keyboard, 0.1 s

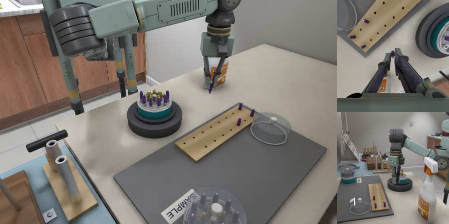R 144 330 611, 1 100 -1, -100 1 0, 9. Base. Camera 456, 1 60 80, 100 -2 0

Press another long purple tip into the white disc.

> a21 r7 s3 e3 x9
